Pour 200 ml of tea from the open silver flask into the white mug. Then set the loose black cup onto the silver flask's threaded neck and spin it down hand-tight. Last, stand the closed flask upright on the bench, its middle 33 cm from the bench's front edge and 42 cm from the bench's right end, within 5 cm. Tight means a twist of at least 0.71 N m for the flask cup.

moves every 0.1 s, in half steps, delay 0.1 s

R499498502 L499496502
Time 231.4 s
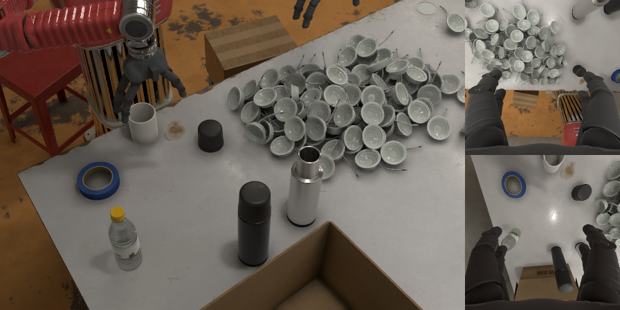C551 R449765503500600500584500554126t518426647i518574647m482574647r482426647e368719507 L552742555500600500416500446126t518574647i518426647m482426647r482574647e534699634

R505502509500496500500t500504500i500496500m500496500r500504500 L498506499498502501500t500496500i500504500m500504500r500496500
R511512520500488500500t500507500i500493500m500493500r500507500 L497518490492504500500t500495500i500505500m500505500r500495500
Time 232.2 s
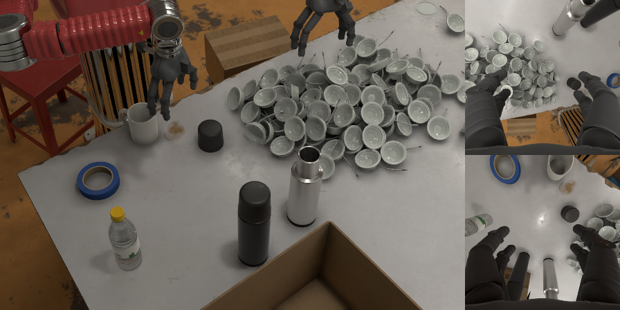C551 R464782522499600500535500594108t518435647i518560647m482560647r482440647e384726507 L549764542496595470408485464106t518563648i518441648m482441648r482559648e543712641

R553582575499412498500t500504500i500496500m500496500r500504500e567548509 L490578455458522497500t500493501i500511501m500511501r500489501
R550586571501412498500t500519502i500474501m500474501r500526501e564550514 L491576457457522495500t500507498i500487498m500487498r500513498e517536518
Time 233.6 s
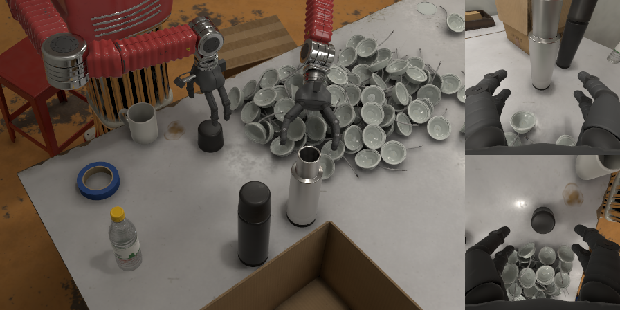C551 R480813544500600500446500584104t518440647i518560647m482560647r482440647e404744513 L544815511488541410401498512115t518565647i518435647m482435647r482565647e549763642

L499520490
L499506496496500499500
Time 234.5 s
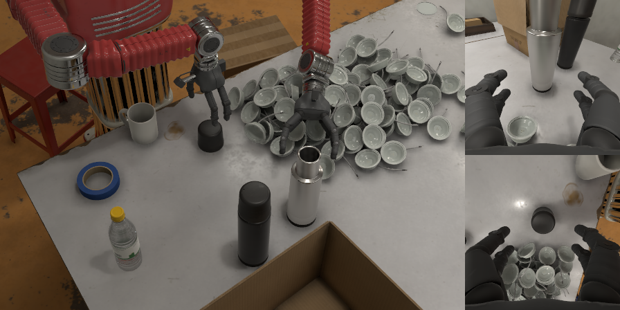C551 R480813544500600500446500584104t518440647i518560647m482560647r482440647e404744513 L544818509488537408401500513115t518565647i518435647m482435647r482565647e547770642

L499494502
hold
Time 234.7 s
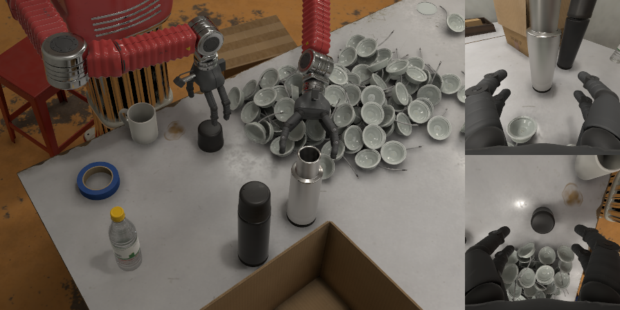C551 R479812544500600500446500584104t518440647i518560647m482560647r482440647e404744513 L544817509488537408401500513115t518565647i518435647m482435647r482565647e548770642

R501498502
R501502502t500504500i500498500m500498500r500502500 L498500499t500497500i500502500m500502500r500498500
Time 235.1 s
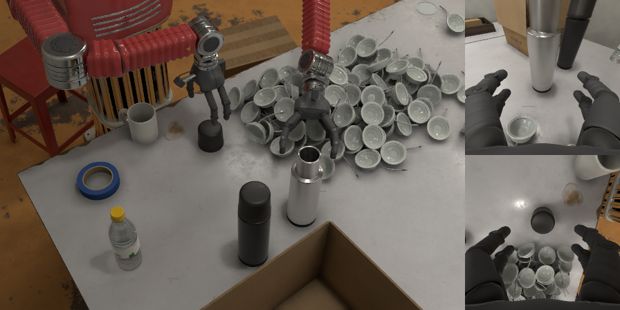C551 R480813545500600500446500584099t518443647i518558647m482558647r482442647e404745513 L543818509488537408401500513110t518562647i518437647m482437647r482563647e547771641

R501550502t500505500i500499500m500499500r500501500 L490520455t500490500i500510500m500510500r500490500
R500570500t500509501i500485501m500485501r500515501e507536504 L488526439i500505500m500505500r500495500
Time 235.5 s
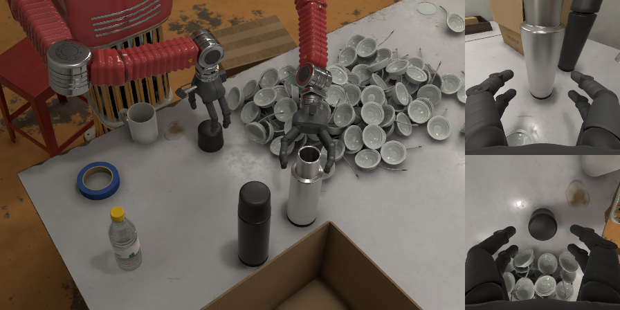C551 R480827544500600500446500584082t518450647i518548648m482548648r482452648e405751514 L541823497488537408401499513091t518553647i518446647m482446647r482554647e542779630

R501564502t500500499i500501499m500501499r500499499e506538507 L489510437t500506500i500501500m500501500r500499500
R501550502e506532507 L491504451t500502500i500500499m500500499r500500499
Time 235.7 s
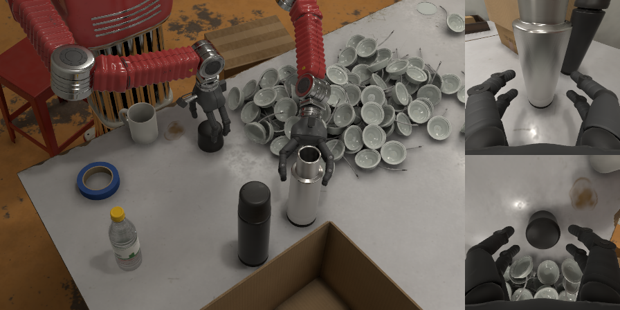C551 R480834544500600500446500584086t518448647i518550647m482550647r482450647e406756515 L540825490488537408401499513089t518555647i518450647m482450647r482550647e538782623

R499534502t500513500i500482499m500482499r500518499 L495498466t500498500i500500499m500500499r500500499
R499524502t500501500i500500499m500500499r500499500 L496496476t500485499i500519499m500519499r500481499
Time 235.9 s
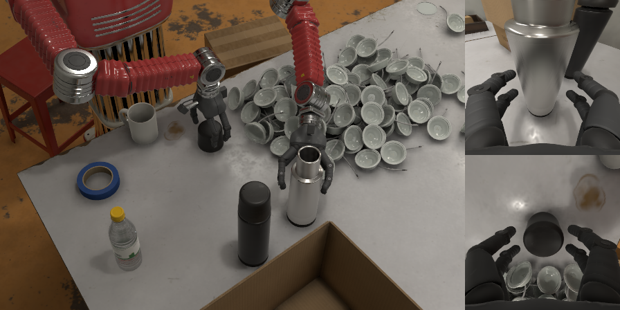C551 R480839545500600500446500584077t518452647i518546647m482546647r482454647e406758515 L540825486488537408401499513091t518555647i518449646m482449646r482551646e535783619

R499512502t500499500i500503500m500503500r500497500 L499496488t500497499i500499500m500499500r500501500
hold
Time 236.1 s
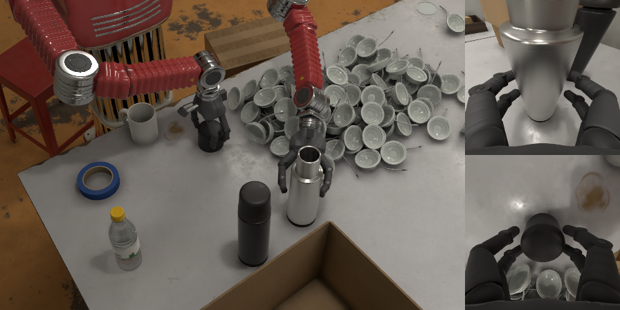C551 R480840545500600500446500584076t518453647i518545646m482545646r482455647e406759515 L540825484488537408401500513075t518547647i518457646m482457646r482543646e534783617

Lt500505500i500490500m500490500r500511500
Li500495500m500495500r500505500
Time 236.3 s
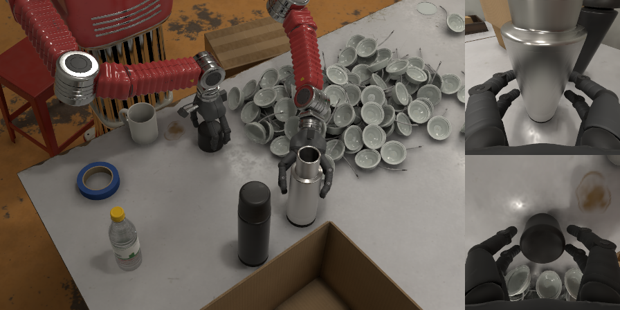C551 R480840545500600500446500584081t518451647i518548647m482548647r482452647e406759515 L540825484488537408401500513087t518552646i518449647m482449647r482551647e534783617

R500496500r500499500 Li500499500m500499500r500501500
hold
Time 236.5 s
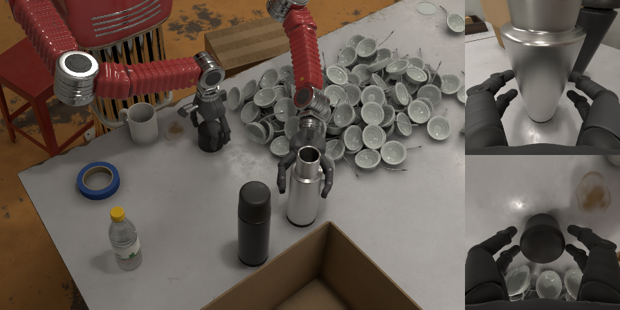C551 R480840545500600500446500584081t518451647i518548647m482548647r482452647e406759515 L540825484488537408401500513089t518552647i518447647m482448647r482552647e534783617

R500496500
R500496500
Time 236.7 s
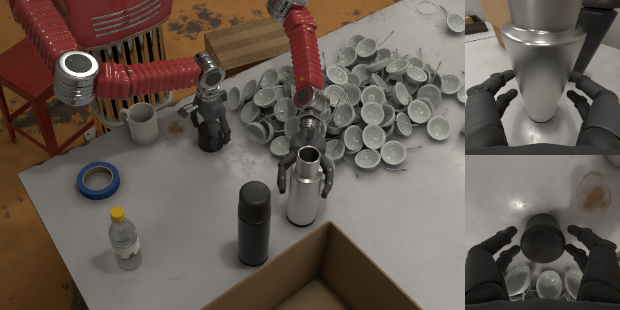C551 R480840545500600500446500584081t518451647i518548647m482548647r482451647e406759515 L540825484488537408401500513088t518552647i518448647m482448647r482552647e534783617

hold
hold
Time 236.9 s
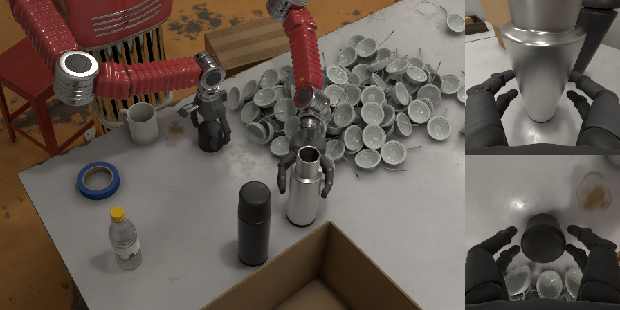C551 R480840544500600500446500584081t518451647i518548647m482548647r482451647e406759515 L540825484488537408401500513088t518552647i518448647m482448647r482552646e534783617

Rt500501500i500499500m500499500 Lt500499500i500501500m500501500r500499500
Rt500504500i500496500m500496500r500504500 Lt500495500i500504500m500504500r500496500
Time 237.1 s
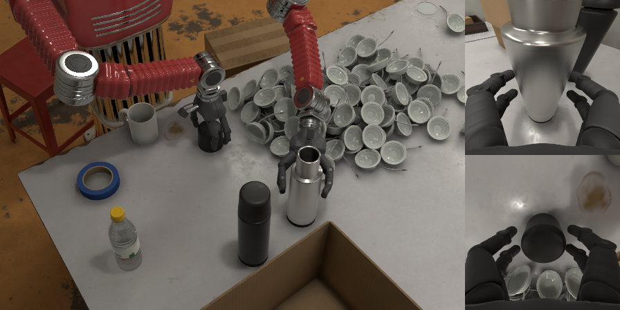C551 R480840544500600500446500584081t518452647i518548647m482548647r482451647e406759515 L540825484488537408401500513088t518552647i518448646m482448646r482552646e534783617

Rt500505500i500495500m500495500r500505500 Lt500495500i500505500m500505500r500495500
Ri500495500m500495500 Li500505500m500505500r500495500
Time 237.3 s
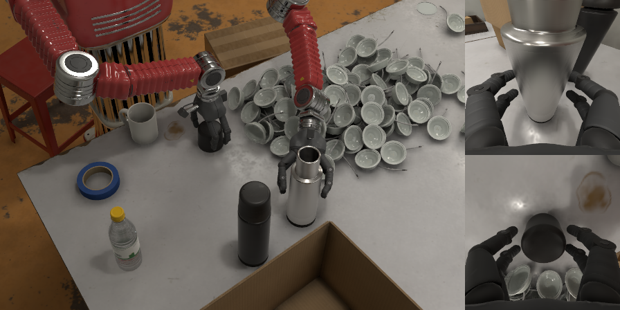C551 R480840544500600500446500584075t518455647i518546647m482546647r482454647e406759515 L540825484488537408401500513082t518548647i518451646m482451646r482549646e534783617

Rt500503500i500495500m500495500r500505500 Li500505500m500505500r500495500
Rt500503500i500495500m500495500r500505500 Lt500499500i500505500m500505500r500495500
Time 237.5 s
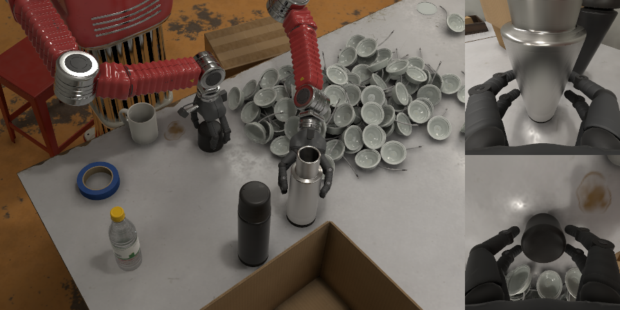C551 R480840544500600500446500584070t518457647i518543647m482543647r482456647e406759515 L540825484488537408401500513078t518547647i518453646m482453646r482547646e534783617

Rt500504500i500495500m500495500r500505500 Lt500498500i500505500m500505500r500495500
Rt500505500i500495500m500495500r500505500 Lt500497500i500505500m500505500r500495500
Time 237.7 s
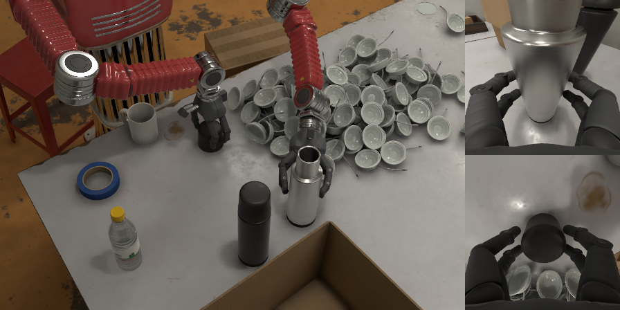C551 R480840544500600500446500584065t518459647i518540647m482540647r482459647e406759515 L540825484488537408401500513075t518546647i518456646m482456646r482544646e534783617

Rt500505500i500495500m500495500r500505500 Lt500497500i500501500m500501500r500495500
Rt500505500i500499500m500495500r500505500 Lt500496500i500499500r500499500
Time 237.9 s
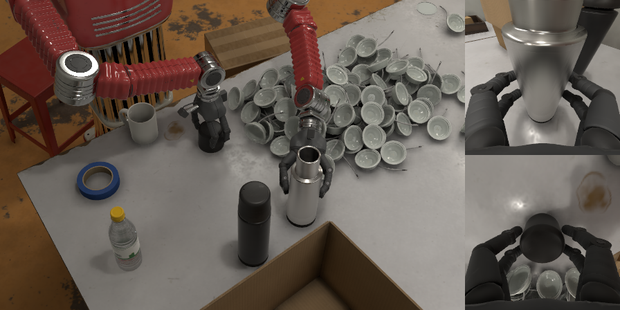C551 R480840544500600500446500584061t518462647i518539647m482538647r482462647e406759515 L540825484488537408401500513071t518543647i518455646m482456646r482542647e534783617

Rt500509499i500487498m500487498r500513498 Lt500495500
Rt500522495i500467491m500468491r500532491 Lt500495500
Rt500534489i500451480m500452480r500547481 Lt500498500i500504500m500504500r500496500
Rt500535488i500451479m500451479r500548479 Lt500485497i500526496m500525496r500476496
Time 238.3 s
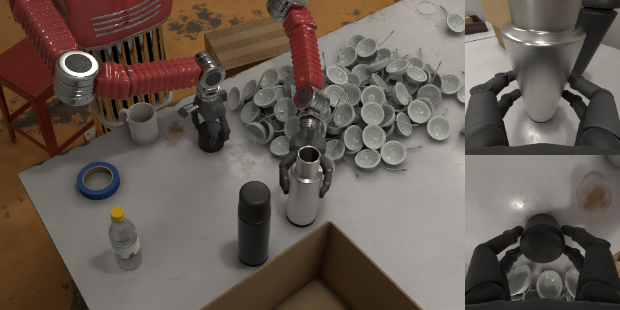C551 R480840544500600500446500584057t519463646i518536646m482536646r482463646e406759515 L540825484488537408401500513070t518541647i518455646m482456646r482542647e534783617

Rm500453480r500548480 Lt500471493i500544488m500544488r500458488
Lt500464489i500551482m500552482r500450481
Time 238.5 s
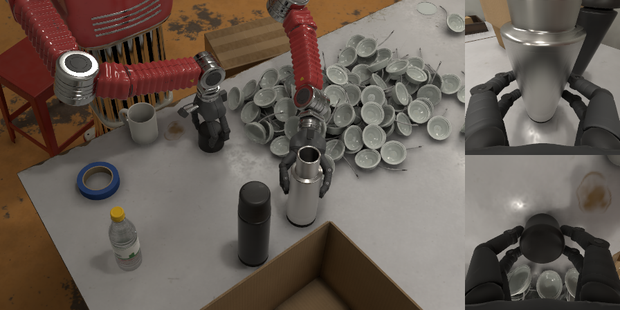C551 R480840544500600500446500584056t519464646i518536646m482536646r482464646e406759515 L540825484488537408401500513067t518540646i518458646m482458646r482540646e534783617

Rm500453480 Lm500550482
R501484502
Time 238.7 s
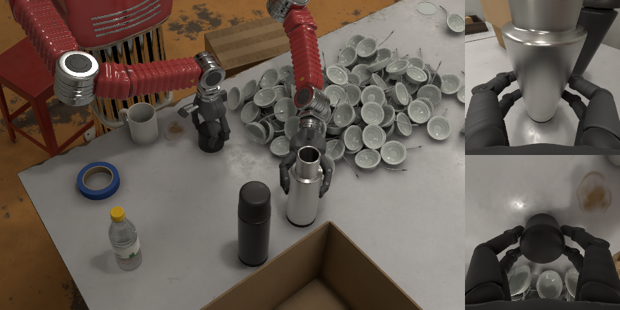C551 R480840544500600500446500584056t519464646i518536646m482536646r482464646e406759515 L540825484488538408401500513066t519540646i518459646m482459646r482540646e534783617

R501468502 L499496502
R498436501500502500500 L497490503
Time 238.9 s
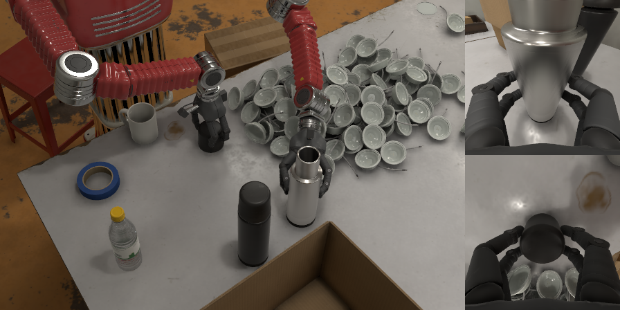C551 R480839544500600500446500584056t519464646i518536646m482536646r482464646e406758515 L540825484488538408401500513066t519540646i518459646m482459646r482540646e534783617

R496406499500504500500 L493480506
R486384495500514500500e482434486 L484462510499502498500
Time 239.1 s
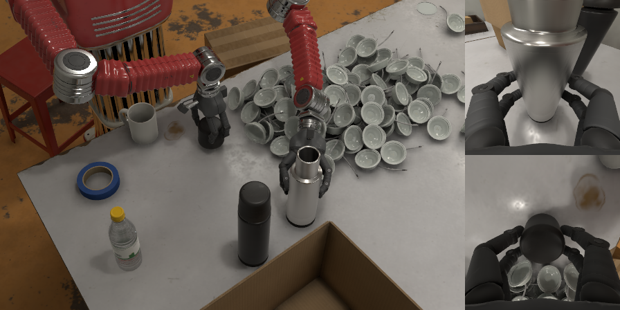C551 R480832544500600500447500585056t519464646i518536646m482536646r482464646e405753514 L539825484488538408401500513065t519540646i518458646m482459646r482539646e535782617

R473374491500528500500e471426483 L473442514499502496500
R463390487500532500500 L468440519500504492500
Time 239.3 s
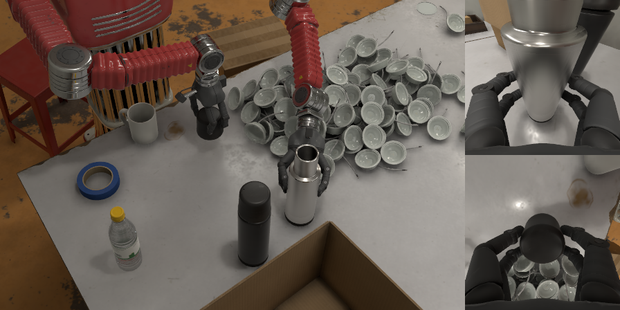C551 R479819543500600500452500588056t519464646i518536646m482536646r482464646e402745512 L538822485488538408401500513065t518540646i518458646m482459646r482539646e538775618

R463418485500528500500 L464456520503508487500
R465440485501524502500 L468470519504512484500
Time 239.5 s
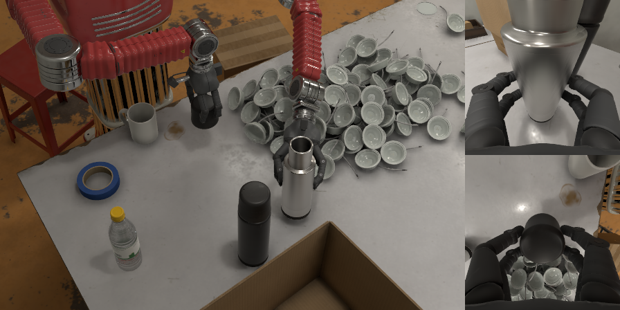C551 R474809542501600500463500593056t519464646i518536646m482536646r482464646e398741510 L534817487488539409401504515065t518540646i518458646m482459646r482540646e541764618

R462442483501524502500 L465474518504512484500
R446438477500530500500 L459476523506514482500
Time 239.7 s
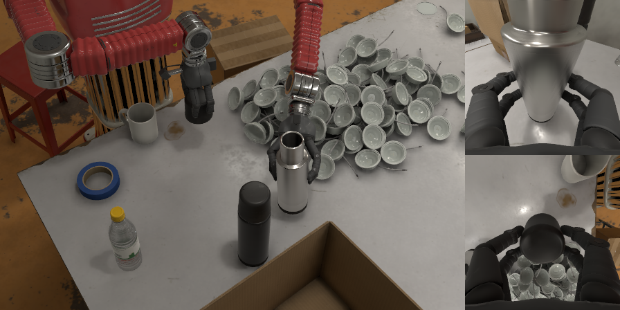C551 R471803540500600500471500596056t519464646i518536646m482536646r482464646e394738509 L531815488486542410402509520065t518540646i518458646m482459646r482540646e542756617

R427438468500538500500e424464481 L451478527504518478500e497432482
R410440458500544500500e404462480 L446484531507520473500e484410477
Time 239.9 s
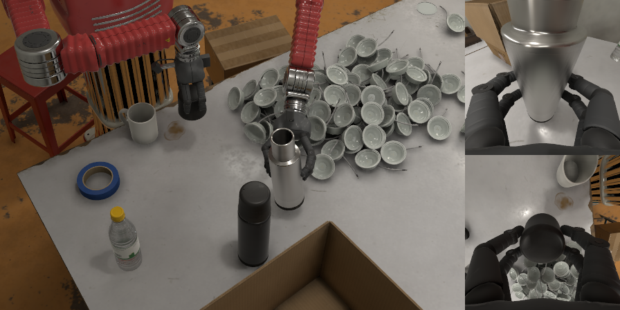C551 R465797537500600500482500598056t519464646i518536646m482536646r482464646e386734507 L526814491484544412404515525065t518540646i518459646m482459646r482540646e541747615

R400446452500548500500 L441490534506524469500
R389454449501552502500 L440486532506526467500
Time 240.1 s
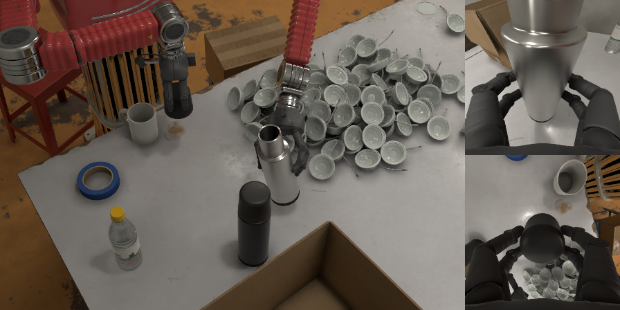C551 R456791532500600500499500600056t519464646i518536646m482536646r482464646e375731505 L521814494482548414408523532065t518540646i518459646m482459646r482540646e539736611

R384458446501552502500 L442490530507526471500
R385460448501550502500e373488505 L448490530507526471500
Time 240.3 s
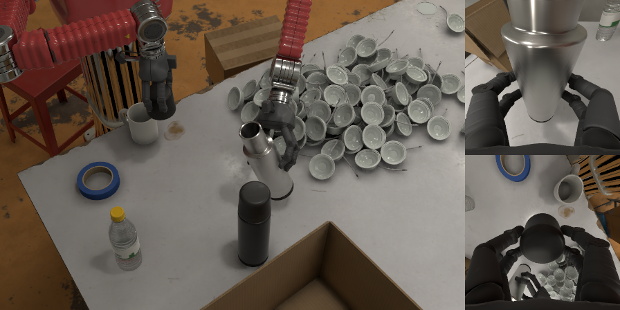C551 R444787526500600500518500598056t519464646i518536646m482536646r482464646e362730504 L515813497480552417415532541065t518540646i518459646m482459646r482540646e536729609

R382460445500550500500e369492514 L447492533507528471500
R385464448500544500500e384494523 L446490529505528472500
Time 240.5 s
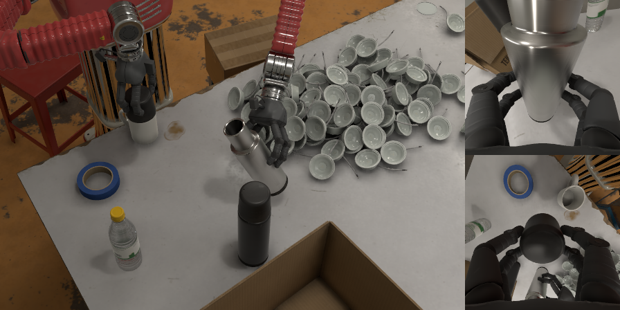C551 R433783520501600500535500594056t519464646i518536646m482536646r482464646e348729505 L510813500478557421423539550065t518540646i518459646m482459646r482540646e533723607

R391466450501540502500 L446490529505530474500
R413470459499530502500 L448492529503530474500e486476495
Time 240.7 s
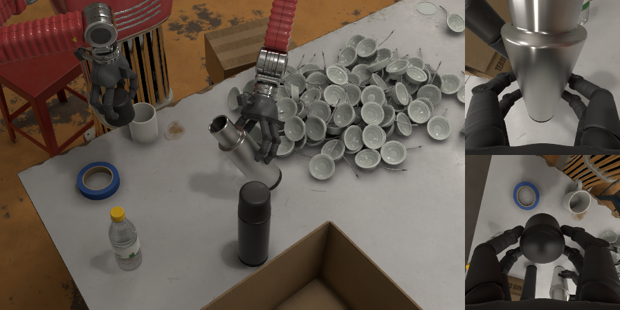C551 R421780514501600500550499587056t519464646i518536646m482536646r482464646e336729507 L504813503476561424433545558065t519540646i518459646m482459646r482540646e530719605

R438476471499520502500 L450492528504530476500e489480497
R462486483501510502500 L448492530504532476500e486480493
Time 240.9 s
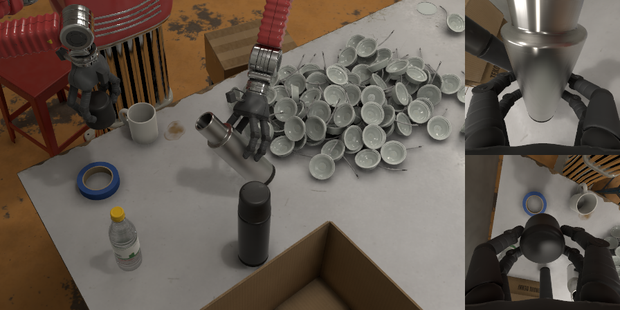C551 R412777509501600500558500581056t519464646i518536646m482536646r482464646e330729510 L498813505473564428443550566065t519540646i518459646m482459646r482540646e529717605

R482494494501504502500 L448492529504532476500e481478491
R496496501 L448492529502532477500e481480491
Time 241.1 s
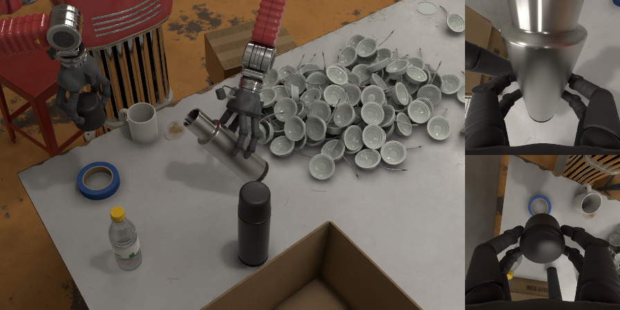C551 R409776508500600501560500580056t519464646i518536646m482536646r482464646e328729510 L493813508471568433456553573065t519540646i518459646m482459646r482540646e527714604

L446494531503534479500e479482491
L446492531503534479500
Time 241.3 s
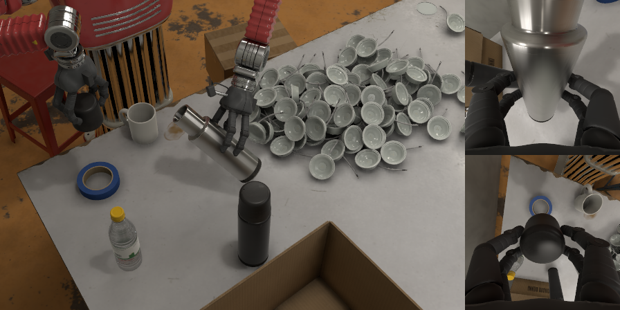C551 R409776508500600500561500580056t519464646i518536646m482536646r482464646e328729510 L487813511469571437469555577065t519540646i518459646m482459646r482540646e525712603

L442496532503536479500
L444500531501536481500
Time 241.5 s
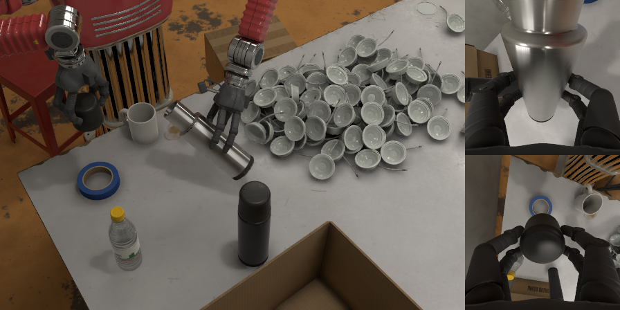C551 R409776508500600500561500580056t519464646i518536646m482536646r482464646e328729510 L482813514467574442483556581065t519540646i518459646m482459646r482540646e524711602

Ri501452479m501453480r501547480 L444506531501534481500
Ri501452479m501453480r501547480 L444514531501534481500e496518486
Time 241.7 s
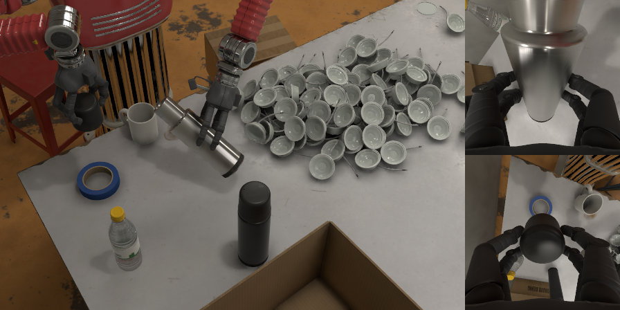C551 R409776508500600500561500580056t519464646i518536646m482536646r482464646e328729510 L476814517465577447497556583065t519540646i518459646m482459646r482540646e524712602

Ri501452479m501453480r501547480 L440520531500536484500e510538489
Ri501452479m501453480r501547480 L450528530501532487500e521556492
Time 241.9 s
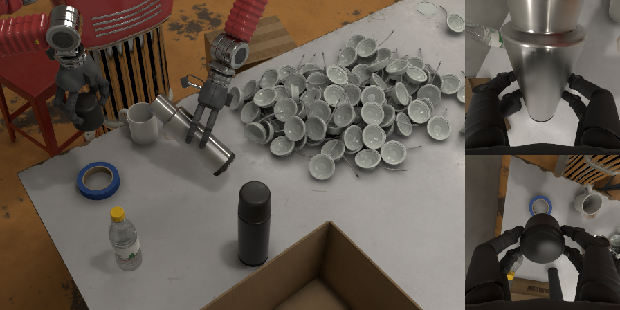C551 R409776508500600500561500580056t519464646i518536646m482536646r482464646e328729510 L470817520464580452511555583065t519540646i518459646m482459646r482540646e524716600

Ri501452479m501453480r501547480 L461528525499528490500e514550490
Ri501452479m501453480r501547480 L470526518500522492500e507546488
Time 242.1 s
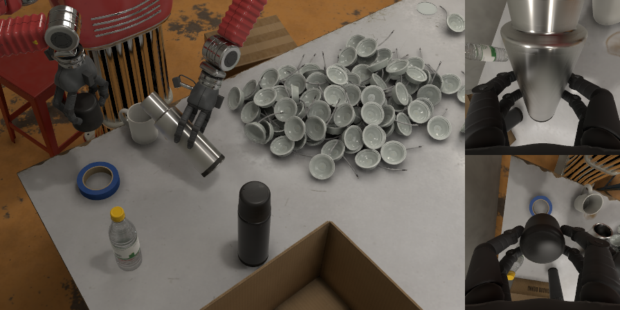C551 R409776508500600500561500580056t519464646i518536646m482536646r482464646e328729510 L465820523462582456523554581065t519540646i518459646m482459646r482540646e526721599

Ri502452479m502453480r502547480 L478518512498514494500e506538492
Ri502452479m502453480r502547480 L490510509499508496500
